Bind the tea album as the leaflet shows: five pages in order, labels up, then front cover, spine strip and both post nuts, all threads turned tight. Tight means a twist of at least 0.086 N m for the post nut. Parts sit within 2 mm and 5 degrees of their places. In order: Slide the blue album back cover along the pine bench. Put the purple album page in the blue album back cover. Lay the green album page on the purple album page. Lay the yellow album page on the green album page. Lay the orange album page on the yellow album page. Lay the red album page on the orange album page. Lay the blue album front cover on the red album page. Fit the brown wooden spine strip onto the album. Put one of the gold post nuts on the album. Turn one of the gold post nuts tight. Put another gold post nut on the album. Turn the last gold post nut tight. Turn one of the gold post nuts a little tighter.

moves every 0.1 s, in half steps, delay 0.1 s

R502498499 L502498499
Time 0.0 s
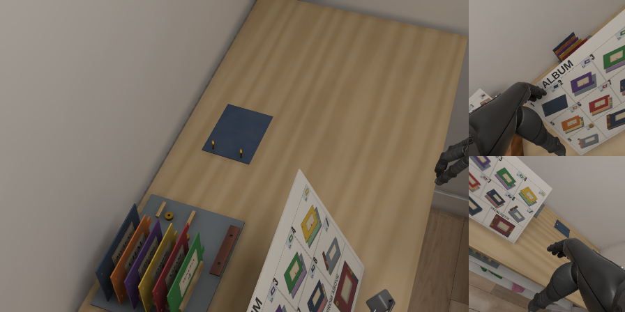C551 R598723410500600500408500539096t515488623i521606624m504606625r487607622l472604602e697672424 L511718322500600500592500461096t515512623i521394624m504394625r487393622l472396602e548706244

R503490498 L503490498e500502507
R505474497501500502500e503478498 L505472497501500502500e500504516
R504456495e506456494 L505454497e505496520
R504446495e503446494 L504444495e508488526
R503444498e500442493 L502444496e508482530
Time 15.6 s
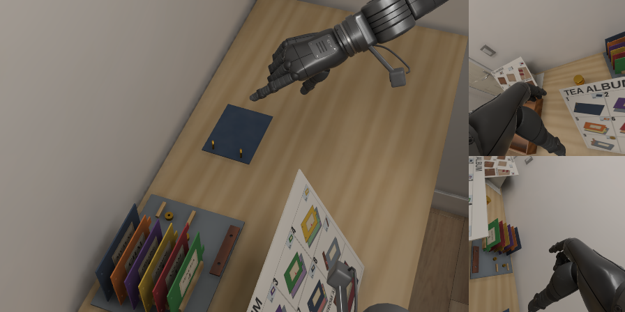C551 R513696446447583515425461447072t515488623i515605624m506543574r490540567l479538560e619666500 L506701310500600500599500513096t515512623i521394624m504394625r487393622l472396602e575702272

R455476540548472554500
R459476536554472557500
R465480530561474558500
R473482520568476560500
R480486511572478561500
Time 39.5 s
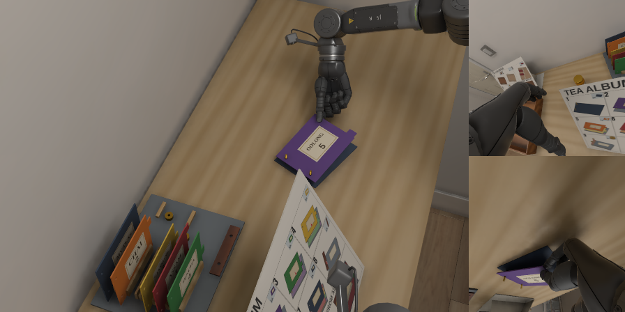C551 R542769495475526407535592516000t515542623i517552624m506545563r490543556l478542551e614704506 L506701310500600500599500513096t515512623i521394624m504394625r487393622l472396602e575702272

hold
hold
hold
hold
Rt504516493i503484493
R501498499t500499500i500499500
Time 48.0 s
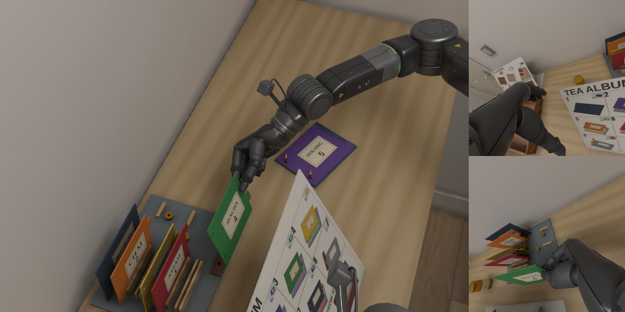C551 R497750434472539412433558547000t513543624i517553625m507544563r490542556l478542551e599717499 L506701310500600500599499513096t515512623i521394624m504394625r487393622l472396602e575702272

R557506570483508467500
R557508570483508467500
R559508568483508467500
R559508568483508467500
R559508568483508467500
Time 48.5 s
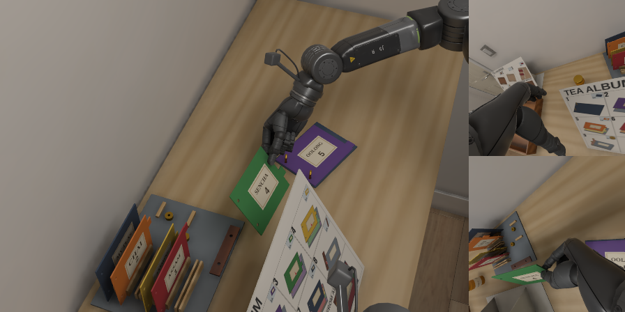C551 R512752453476532408458582539000t513543624i517553625m507545563r490543556l478542551e611706505 L506701310500600500599500513096t515512623i521394624m504394625r487393622l472396602e575702272

R560510570481508468500
R559512568481508468500
R559514568483508467500
R558514567483508467500t510533482
R559516568483508467500
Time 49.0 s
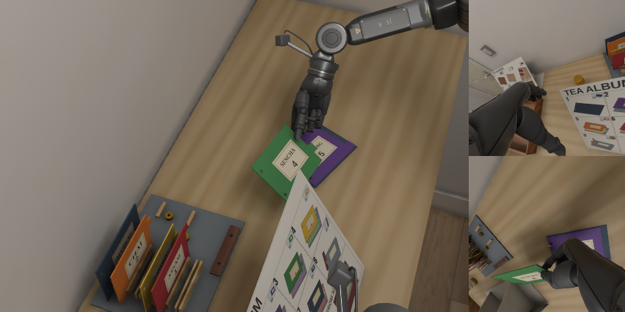C551 R527755471477523406487596527000t513543624i517553625m507545563r490543556l478542551e618697507 L506701310500600500599500513096t515512623i521394624m504394625r487393622l472396602e575702272

R560516567483508467500
R559520565483508467500
R556524562482508470500
R544526547485506476500
R527522529491504481500
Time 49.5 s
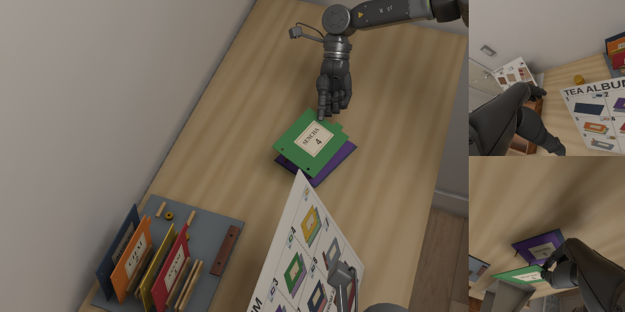C551 R542760489475515404518598511000t514543624i517553625m507545563r490543556l478542551e619696507 L506701310500600500599500513096t515512623i521394624m504394625r487393622l472396602e575702272

R514514512
hold
R503498497500498500500
R501496499
Rt511533482
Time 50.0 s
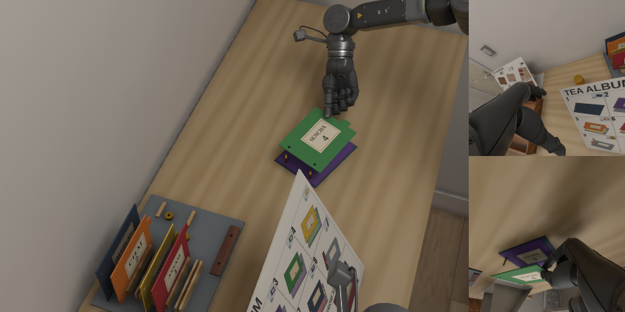C551 R546764493474513404526596506000t514543624i517553625m507545563r490543556l478542551e617699507 L506701310500600500599500513096t515512623i521394624m504394625r487393622l472396602e575702272

hold
hold
R502502496497504494500
R502508496497508489500
R502512496498508486500
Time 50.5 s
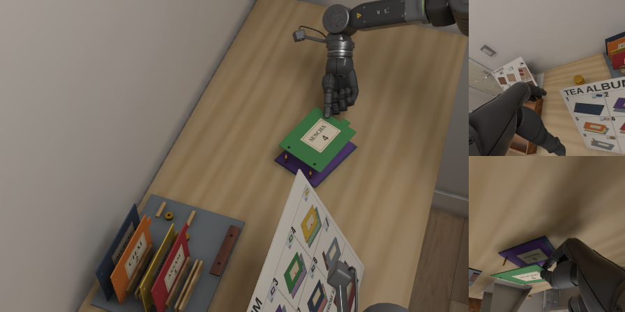C551 R546764493474513404528596505000t514543624i517553625m507545563r490543556l478542551e617700507 L506701310500600500599500513096t515512623i521394624m504394625r487393622l472396602e575702272

R502510496498508486500
R503506497
R504500499500502497500
hold
R501496499
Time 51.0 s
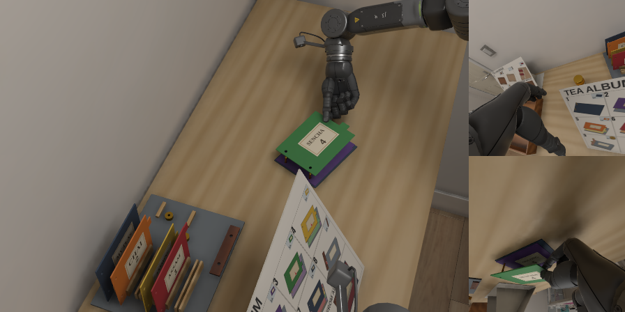C551 R545767493470514406537593502000t514543624i517553625m507545563r490543556l478542551e616702506 L506701310500600500599500513096t515512623i521394624m504394625r487393622l472396602e575702272

hold
R501500499
R501504499500498500500
R500506497506498497500
R499504496513500490500t512533481
R497502494516500488500
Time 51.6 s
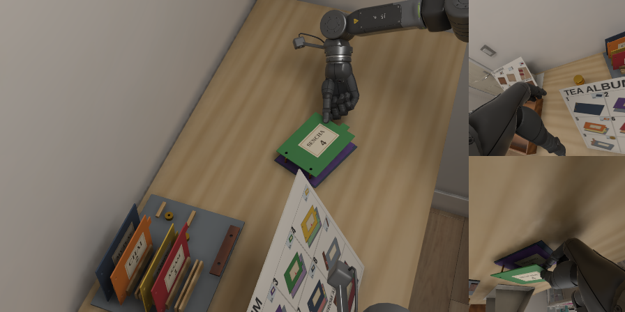C551 R545768493471515406537593504000t514543624i517553625m507545563r490543556l478542551e615703506 L506701310500600500599500513096t515512623i521394624m504394625r487393622l472396602e575702272

R497500494516500485500
R499498496512500489500
hold
R503496497501500499500
hold
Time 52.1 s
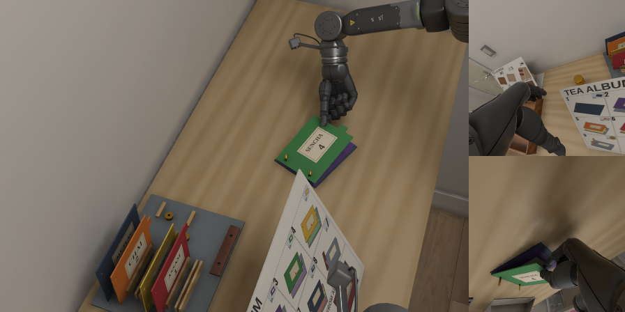C551 R545769492473528408546588514000t515543624i517553625m507545563r490543556l478542551e615703506 L506701310500600500599500513096t515512623i521394624m504394625r487393622l472396602e575702272

hold
R501498499t508526488i504476488
Rt503509497i501491497
R501500499t500499500i500501500
Rt500499500i500501500
Rt501499500i500501500
Rt501498499i500502499
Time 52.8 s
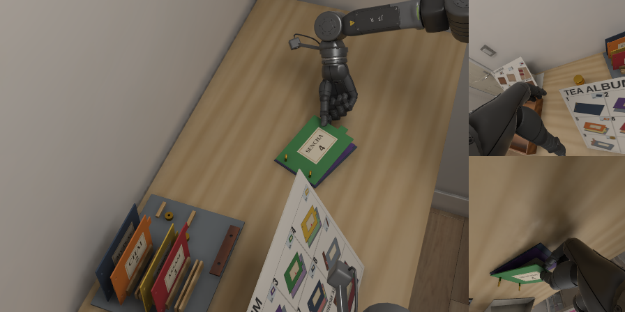C551 R545769492473529408546588514000t514540624i517556626m507545563r490543556l478542551e615703506 L506701310500600500599500513096t515512623i521394624m504394625r487393622l472396602e575702272

Rt501494499i499505499m500500502r500499501l500499501
Rt501493500i499505500m500501504r500499502l500500503
Rt500496501m500499504r500498506l500499504
Rm500498507r500499504l501497504
Rm500499504r501497504l501498504
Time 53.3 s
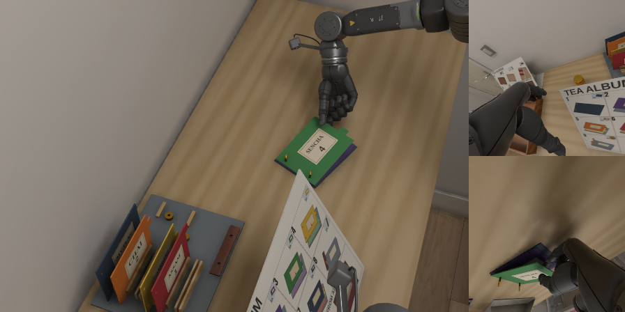C551 R545769492473529408546588514004t515534624i516561625m507545567r490541560l478541555e615703506 L506701310500600500599500513096t515512623i521394624m504394625r487393622l472396602e575702272

R502500496509500497500m499501504r500498504l501499503
R500504494518500496500m500500502r500499503
R502506493529500492500m500500502r500500502l501500502
R503508494533500491500m500500502
R507506502529500492500m500500502r500501501l500500501
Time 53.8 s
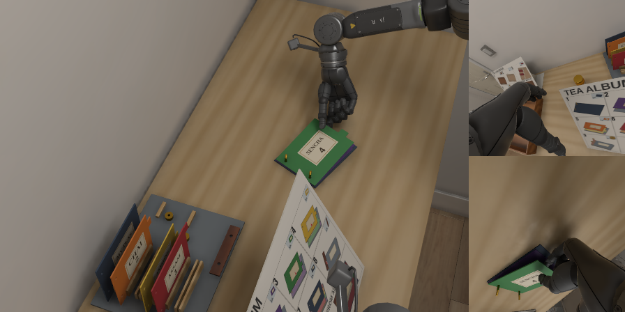C551 R545772491475546415551581529003t515534625i516561626m506544573r490539565l479539559e616700506 L506701310500600500599500513096t515512623i521394624m504394625r487393622l472396602e575702272

R514504512521500494500r500501501
R522500520
R528494526504500499500
R525478523503498503500
R514460512501496507500i500498500
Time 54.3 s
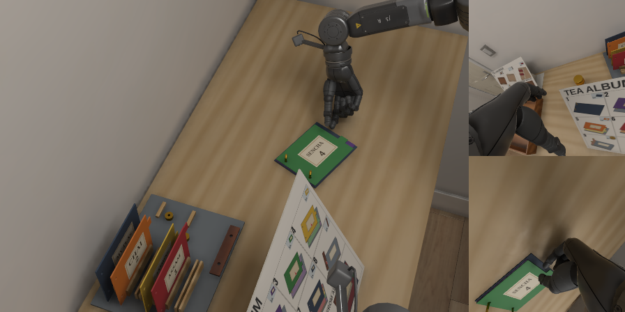C551 R549772496476555420553577537003t515534625i516561626m506544574r490540566l478539560e618697507 L506701310501600500599499513096t515512623i521394624m504394625r487393622l472396602e575702272

R479454478505490520500e517482500
R445458447510482531500e508498500
R426466430512478539500e496514501
R423470427513478540500
R422472423512478541500
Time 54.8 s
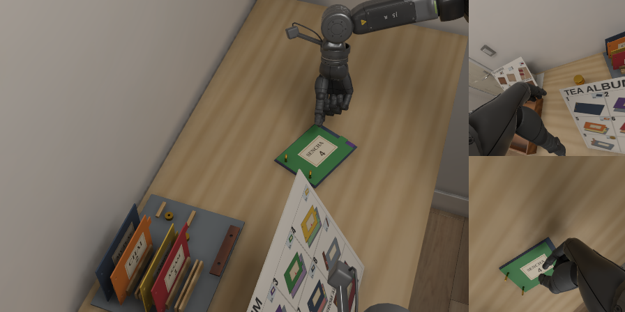C551 R536762485474554420523584550002t515534625i516559626m506544574r490540566l478539560e620695507 L506701310500600500599500513096t515512623i521394624m504394625r487393622l472396602e576702272

R424476426513480540500
R423476427513480540500
R423476424512480541500
R424478426512480541500
R424480426513480540500
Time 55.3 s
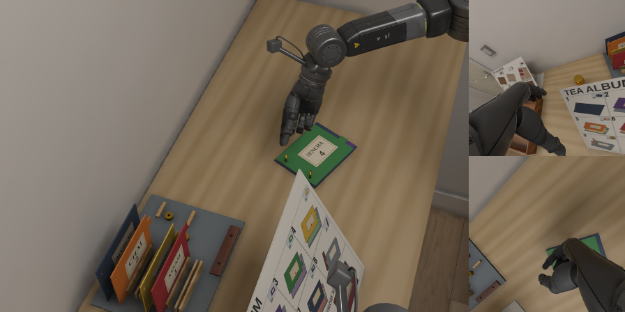C551 R517757468470553421487580559002t515534625i516559626m506544574r490540566l478539560e614702506 L506701310500600500599499513096t515512623i521394624m504394625r487393622l472396602e575702272

R423480424513480540500
R422480423512478541500
R424482426513478540500
R423482424513480540500
R423484424512480541500
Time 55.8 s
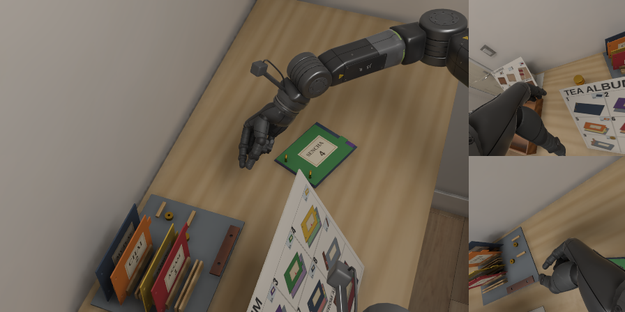C551 R497752448467551420449561560002t515534625i516559626m506544574r490540566l478539560e601714501 L506701310500600500599500513096t515512623i521394624m504394625r487393622l472396602e575702272

R424486426512480541500
R424488423513480540500
R426490424513480540500
R427492426512482539500
R434496430512484536500
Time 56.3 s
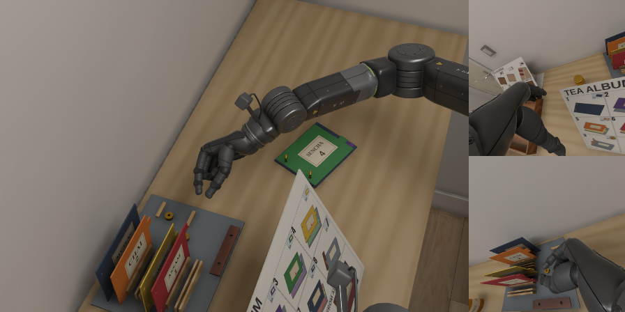C551 R476749428465547419421531552002t515534625i516559626m506544574r490540566l478539560e585726489 L506701310500600500599500513096t515512623i521394624m504394625r487393622l472396602e575702272

R452498443511486529500
R471504464507490519500
R488502484
R497500494500500503500
hold
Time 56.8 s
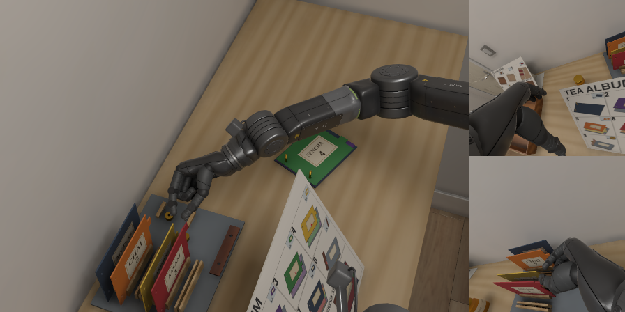C551 R466749417465545418412513546002t515534625i516559626m506544574r490540566l478539560e577731479 L506701310500600500599500513096t515512623i521394624m504394625r487393622l472396602e575702272

R503500500
hold
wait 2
R501496501
hold
hold
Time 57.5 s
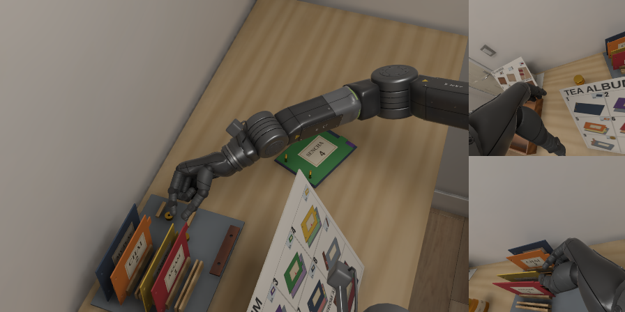C551 R466749418464545418412513546002t515534625i516559626m506544574r490540566l478539560e577731479 L506701310500600500599500513096t515512623i521394624m504394625r487393622l472396602e575702272

hold
R499502490501500501500
R495506483
R492512474
R491512470
R491510473
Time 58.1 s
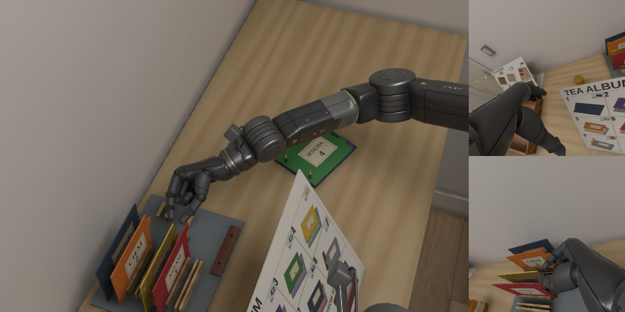C551 R465751415464545419412513546002t515534625i516559626m506544574r490540566l478539560e575733477 L506701310500600500599500513096t515512623i521394624m504394625r487393622l472396602e575702272

R494508479
R499506484
Rt499497500
hold
hold
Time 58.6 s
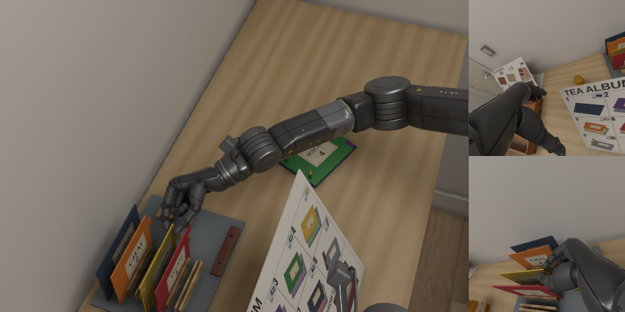C551 R463753411464545419412513546000t516537624i516559626m506544574r490540566l478539560e573734473 L506701310500600500599500513096t515512623i521394624m504394625r487393622l472396602e575702272

Rt498496501
Rt498495501
hold
hold
Rt498497501i500499500
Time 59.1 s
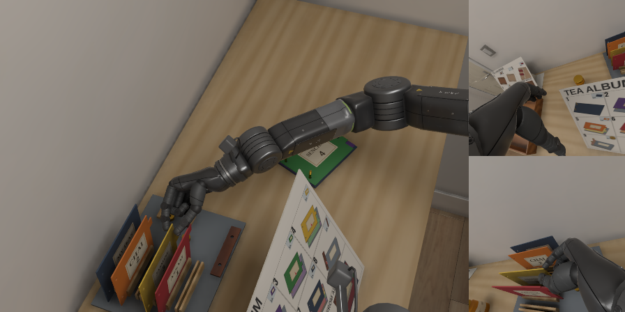C551 R463753411464545419412513546002t516535624i516559626m506544574r490540566l479539560e573734473 L506701310500600500599500513096t515512623i521394624m504394625r487393622l472396602e575702272

Rt499504500i500495500
Rt499505500
Rt499505500i500494500
Rt500504500i501495500
hold
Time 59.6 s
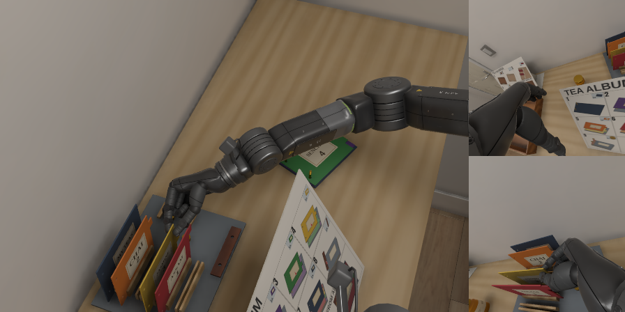C551 R463753411464546419412513546000t515539624i516555626m506544574r490540566l478539560e573734473 L506701310500600500599500513096t515512623i521394624m504394625r487393622l472396602e575702272

Rt502513495i503486494m500500499r500500499l500500499
Rt503526488i505474487m500500497r500500497l501500497
Rt504534481i506467480
R503488503t504533482m500500497r500500497l501501497
R505474509m500500497r500500497
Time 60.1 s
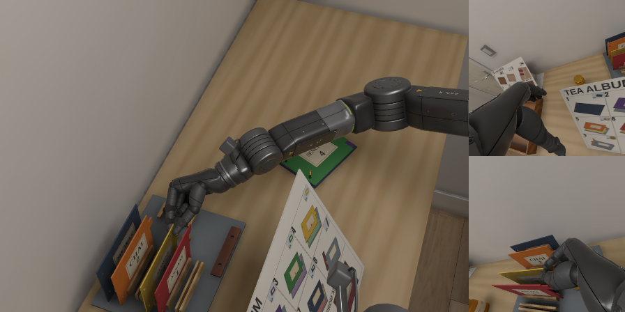C551 R463753411464546419412513546000t515541624i517552625m506544572r490540563l479539557e573734473 L506701310500600500599499513096t515512623i521394624m504394625r487393622l472396602e575702272

R507456513m500500497r500500497l500500498
R508442514t506532483m500500497r500500497l500500498
R507422513
R505402506m500500497r500501497l500501498
R506390500
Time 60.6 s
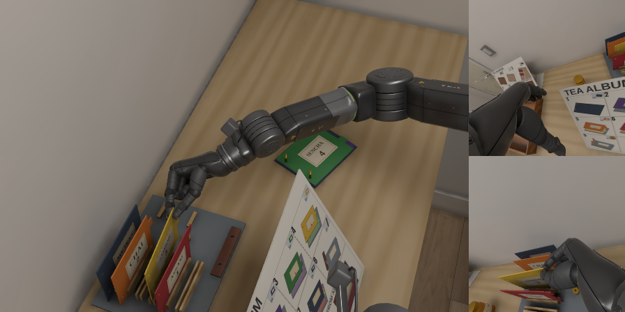C551 R464742414464545419412512546000t514542624i517552625m507544567r491540559l479540554e573729477 L506701310500600500599500513096t515512623i521394624m504394625r487393622l472396602e575702272

R506390500499500496500m500500497l500501498
R519414518493502487500r499501499
R543446542487506477500
R562480565482508470500
R569502573483508467500m500501499r500502499l500501499
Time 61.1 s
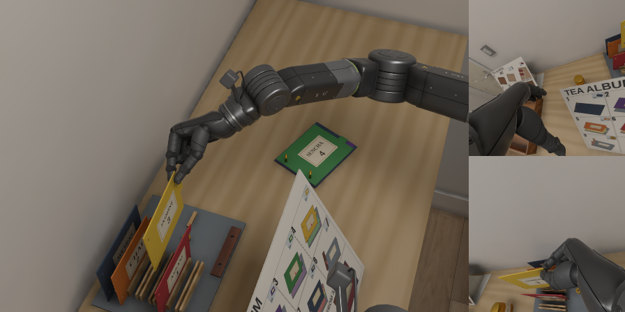C551 R468719418466545417415523547000t514542624i517552625m507544564r490541557l478541552e573719481 L506701309501600500599499513096t515512623i521394624m504394625r487393622l472396602e575702272

R571516576483508467500
R570526574481508466500
R569528573481508466500
R569532573481508466500
R569534573481508466500
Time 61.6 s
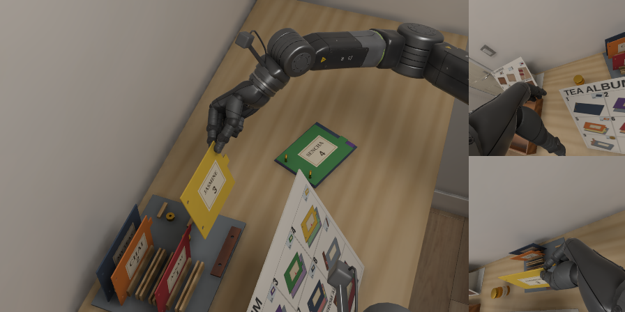C551 R486723438471540413430554547000t514542624i517552625m507545563r490543556l478542551e588715494 L506701310500600500599500513096t515512623i521394624m504394625r487393622l472396602e575702272

R569536573481508466500
R569538573481508466500
R567540571483508467500
R567540571483508467500t507532483i507467481
R567540568483508467500
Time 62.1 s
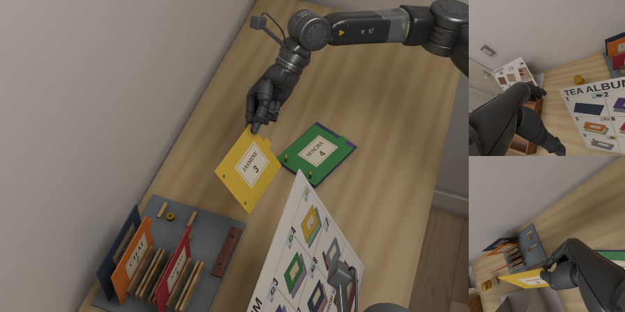C551 R504733457475533409455579541000t514542624i517552625m507545563r490543556l478542551e605708503 L506701310500600500599500513096t515512623i521394624m504394625r487393622l472396602e575702272

R566542570481508466500
R566544570481508466500
R565544568483508467500
R566544567483508467500
R565546566483508467500
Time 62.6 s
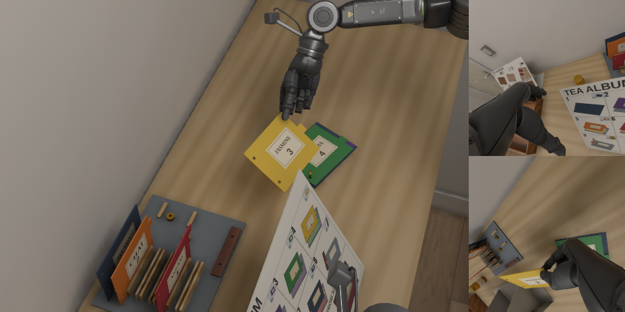C551 R521745475477524406485595528000t514541624i517552626m507545563r490543556l478542551e615700506 L506701310500600500599500513096t515512623i521394624m504394625r487393622l472396602e575702272

R565548566481508466500
R563552564481508466500
R561554561483508467500
R550548547485506473500
R533538529491504481500
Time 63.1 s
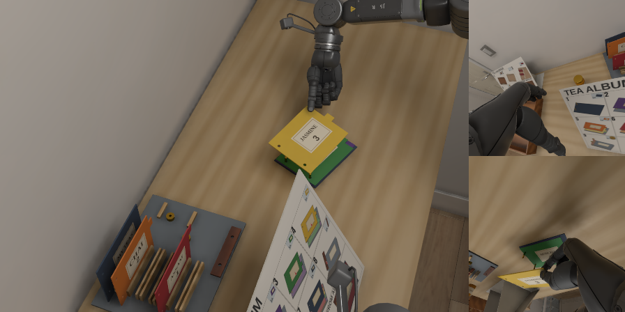C551 R537758493475516404516598512000t514541624i517552626m507545563r490543556l478542551e615701506 L506701310500600500599500513096t515512623i521394624m504394625r487393622l472396602e576702272

R518524513495502489500
Rt508532482
hold
hold
hold
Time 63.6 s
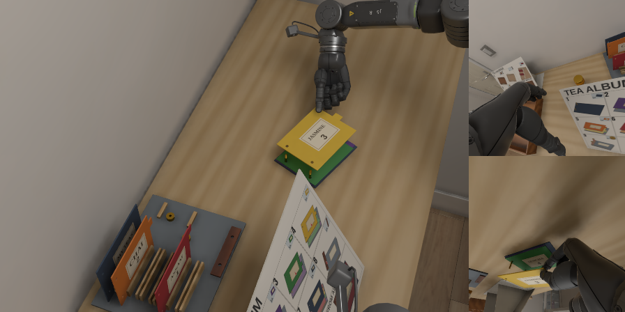C551 R541764497474513404526596506000t515542624i517552626m507545563r490543556l478542551e613705506 L506701310500600500599500513096t515512623i521394624m504394625r487393622l472396602e576702272

R501498499
R501506499503502497500
R503516497506504497500
R503520494506502497500
R502516496504502496500
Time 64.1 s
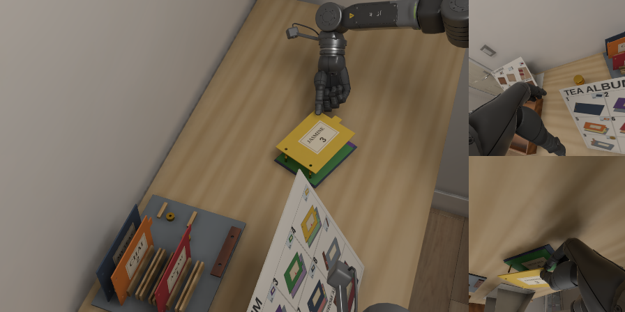C551 R541767497473516405527596509000t515542624i517552626m507545563r490543556l478542551e613706506 L506701310500600500599500513096t515512623i521394624m504394625r487393622l472396602e576702272

R502510496509502492500
R500506497513500488500
R499500496515500486500
R499498493512500489500
R500498494507500493500
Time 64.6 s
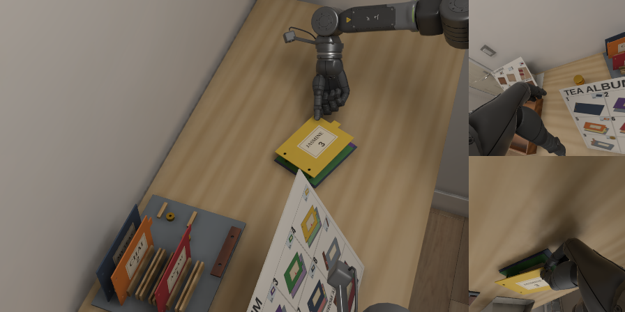C551 R541769496474527407536592517000t515542623i516552626m507545563r490543556l478542551e613706505 L506701310500600500599500513096t515512623i521394624m504394625r487393622l472396602e576702272

hold
hold
hold
R501486499
R503476497
R503470497
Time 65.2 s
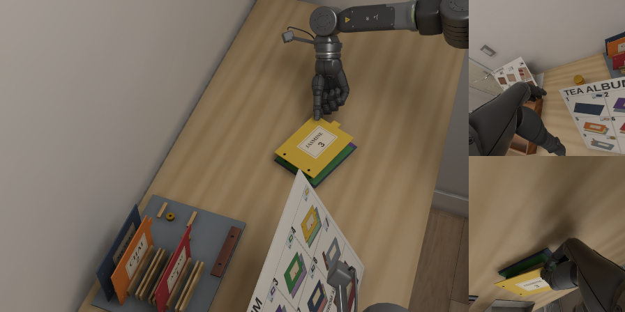C551 R541768496475529408538591519000t515542623i516552626m507545563r490543556l478542551e613706505 L506701310501600500599499513096t515512623i521394624m504394625r487393622l472396602e576702272

R501468499
R503468500t509531483
R503472500
R503482497
hold
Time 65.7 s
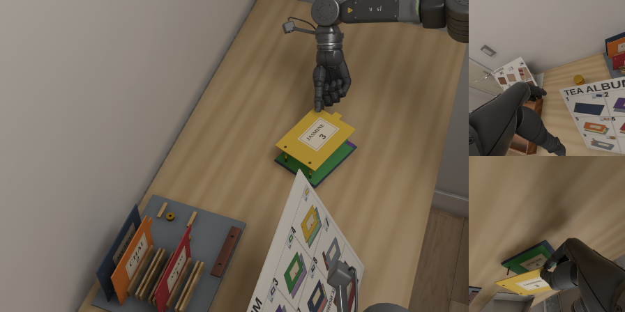C551 R541761496475529408538591519000t515542623i516552626m507545563r490543556l478542551e614702506 L506701310500600500599500513096t515512623i521394624m504394625r487393622l472396602e576702272

hold
hold
R503510500501500504500
R504522502503498506500
R506528503501498507500
R504526502503500506500
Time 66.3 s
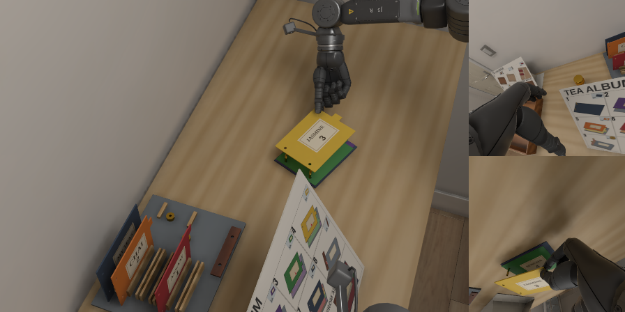C551 R541765496475530408535591520000t515542623i516552626m507545563r490543556l478542551e614703506 L506701310500600500599500513096t515512623i521394624m504394625r487393622l472396602e576702272

R501518499507500499500
R502510496513500490500
R499502493515500486500
R497498494513500488500
R499498496509500492500
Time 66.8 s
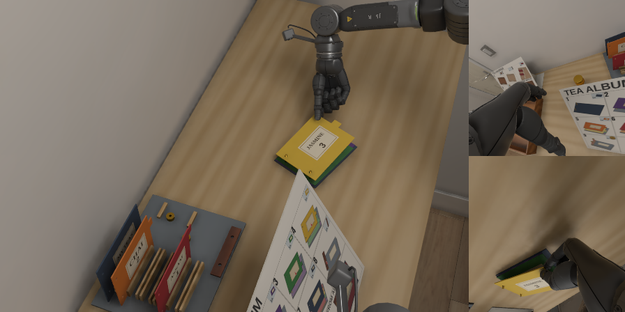C551 R541769496477539411540587528000t515542623i516552626m507545563r490543556l478542551e613704506 L506701310500600500599500513096t515512623i521394624m504394625r487393622l472396602e576702272

hold
hold
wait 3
R503496497
hold
hold
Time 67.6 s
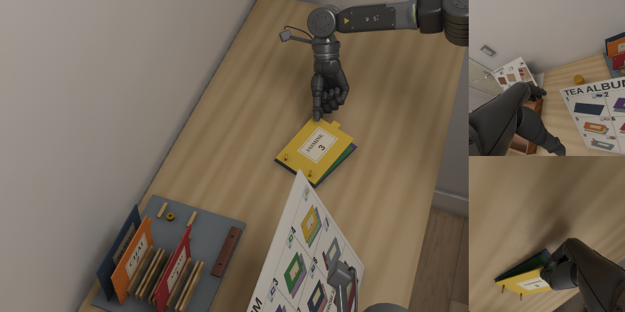C551 R541769496478542412542586530000t515542623i516552626m507545563r490543556l478542551e613704506 L506701310500600500599500513096t515512623i521394624m504394625r487393622l472396602e576702272

hold
Rt505516493i504482492
R501498499t500499500i500499500
Ri500501500
Rt500499500i500501500
Rt501499500i500502500
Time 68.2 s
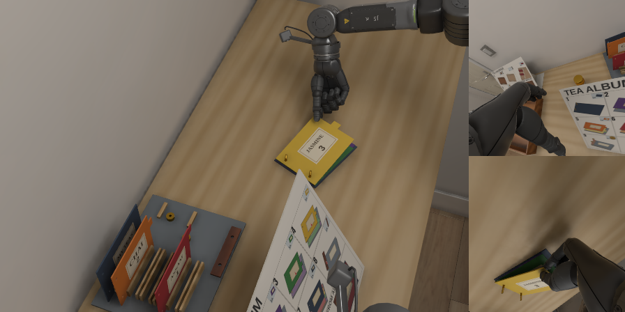C551 R541769496478542412542586530000t514539624i516553626m507545563r490543556l478542551e613704506 L506701310500600500599500513096t515512623i521394624m504394625r487393622l472396602e576702272

Rt501499500i500504500
Rt501496500i498513501m500499504r500498504l500498503
Rt501495500i498514500m500498507l500499503
R503498497m500498507r500498507l501498506
Rt500499500i500501498m500500506l501500504
Rt500501500i501496499m500500504r500500504l500500503
